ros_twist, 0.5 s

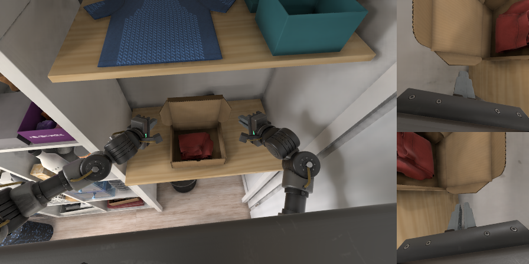R 551 -221 226, 81 30 -50, 47 17 87, 7. L 582 124 216, 80 -34 -50, -46 19 -87, 0. Base. Head -6 57. Camera 140 -8 824, 53 -5 -85, -10 -99 0

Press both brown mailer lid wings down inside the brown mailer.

right_twist: {linear: {x: 0.057, y: 0.009, z: -0.019}, angular: {x: 0.00, y: 0.00, z: -0.02}}
right_gripper: {position: 0.012}
left_twist: {linear: {x: 0.020, y: -0.005, z: -0.006}, angular: {x: 0.01, y: 0.00, z: 0.22}}
left_gripper: {position: 0.000}
cmd_vel: {linear: {x: 0.000, y: 0.000}, angular: {z: 0.000}}
head: {pan: 0.00, tilt: 0.00}
